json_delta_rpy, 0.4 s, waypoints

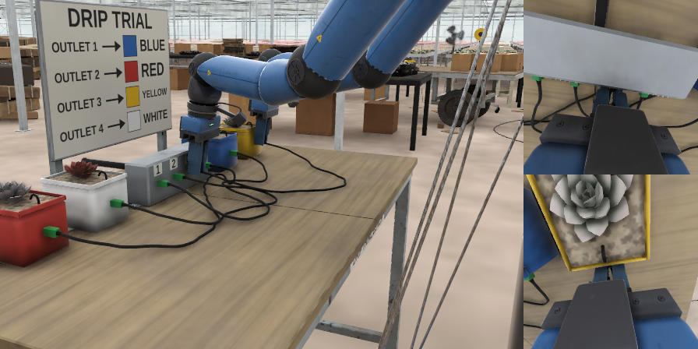R 619 -391 853, 14 0 -99, 0 -100 0, 12. L 615 -22 853, 14 0 -99, 0 -100 0, 12. Base. Camera 10 992 1144, 39 -89 -25, -92 -40 1

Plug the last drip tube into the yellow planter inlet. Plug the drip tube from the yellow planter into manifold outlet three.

{"right": {"position": {"x": -0.2, "y": -0.1, "z": -1.4}, "rotation": {"roll": 0.1, "pitch": 0.0, "yaw": 0.1}, "grip": 0.29}, "left": {"position": {"x": -1.1, "y": -0.6, "z": -0.3}, "rotation": {"roll": 0.0, "pitch": 0.2, "yaw": 0.0}, "grip": 0.29}, "base": {"forward": -0.1, "left": 0.0, "turn_left": 0.0}}
